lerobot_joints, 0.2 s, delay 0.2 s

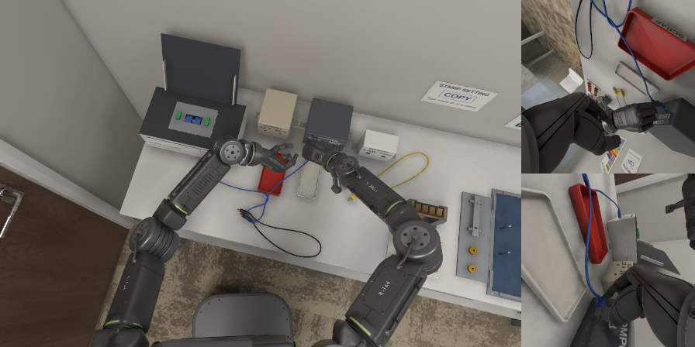R joints 90 48 -125 78 0 7 44, 655 -263 47, 62 -12 -77, 29 96 8, 5, tips 14 26 104, 14 50 106, 6 37 52, -8 36 47, -18 35 43. L joints 62 -1 -53 57 95 -60 -164, 598 -186 172, 55 -81 -21, 78 41 47, 10, tips 13 -23 104, 13 -55 106, 5 -36 62, -8 -34 55, -18 -33 50. Torso joints 762. Base. Camera 218 -74 1159, 31 -2 -95, -4 -100 1
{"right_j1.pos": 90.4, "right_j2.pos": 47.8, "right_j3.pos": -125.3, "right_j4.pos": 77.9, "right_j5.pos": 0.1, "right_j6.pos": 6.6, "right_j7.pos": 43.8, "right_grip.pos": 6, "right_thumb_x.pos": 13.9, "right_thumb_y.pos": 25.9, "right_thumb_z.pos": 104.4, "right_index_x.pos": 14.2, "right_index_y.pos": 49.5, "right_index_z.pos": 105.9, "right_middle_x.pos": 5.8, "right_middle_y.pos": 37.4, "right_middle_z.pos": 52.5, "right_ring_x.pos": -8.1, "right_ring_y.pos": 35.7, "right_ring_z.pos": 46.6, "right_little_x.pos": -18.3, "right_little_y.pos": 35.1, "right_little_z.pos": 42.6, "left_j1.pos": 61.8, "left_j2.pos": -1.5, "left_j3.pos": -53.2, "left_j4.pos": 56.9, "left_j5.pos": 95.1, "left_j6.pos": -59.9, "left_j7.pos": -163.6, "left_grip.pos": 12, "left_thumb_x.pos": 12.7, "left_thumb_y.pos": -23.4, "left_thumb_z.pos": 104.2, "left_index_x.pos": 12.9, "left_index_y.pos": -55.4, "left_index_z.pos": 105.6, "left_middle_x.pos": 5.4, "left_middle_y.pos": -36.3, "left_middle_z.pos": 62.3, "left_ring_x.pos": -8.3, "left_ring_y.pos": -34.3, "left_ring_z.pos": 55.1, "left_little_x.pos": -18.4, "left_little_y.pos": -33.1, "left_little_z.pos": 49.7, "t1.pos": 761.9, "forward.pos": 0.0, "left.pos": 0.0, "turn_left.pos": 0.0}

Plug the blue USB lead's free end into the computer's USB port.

{"right_j1.pos": 89.8, "right_j2.pos": 46.9, "right_j3.pos": -125.0, "right_j4.pos": 75.7, "right_j5.pos": 0.3, "right_j6.pos": 7.8, "right_j7.pos": 43.9, "right_grip.pos": 0, "right_thumb_x.pos": 15.8, "right_thumb_y.pos": 45.9, "right_thumb_z.pos": 97.1, "right_index_x.pos": 17.0, "right_index_y.pos": 27.6, "right_index_z.pos": 95.8, "right_middle_x.pos": 5.8, "right_middle_y.pos": 37.4, "right_middle_z.pos": 52.4, "right_ring_x.pos": -8.2, "right_ring_y.pos": 35.4, "right_ring_z.pos": 46.8, "right_little_x.pos": -18.0, "right_little_y.pos": 35.1, "right_little_z.pos": 42.6, "left_j1.pos": 61.9, "left_j2.pos": -1.7, "left_j3.pos": -53.2, "left_j4.pos": 56.3, "left_j5.pos": 95.2, "left_j6.pos": -60.0, "left_j7.pos": -164.0, "left_grip.pos": 12, "left_thumb_x.pos": 12.8, "left_thumb_y.pos": -23.2, "left_thumb_z.pos": 104.2, "left_index_x.pos": 12.3, "left_index_y.pos": -54.8, "left_index_z.pos": 105.5, "left_middle_x.pos": 5.4, "left_middle_y.pos": -36.3, "left_middle_z.pos": 62.5, "left_ring_x.pos": -8.3, "left_ring_y.pos": -34.3, "left_ring_z.pos": 54.4, "left_little_x.pos": -18.0, "left_little_y.pos": -33.2, "left_little_z.pos": 49.0, "t1.pos": 761.9, "forward.pos": 0.1, "left.pos": 0.0, "turn_left.pos": 0.0}
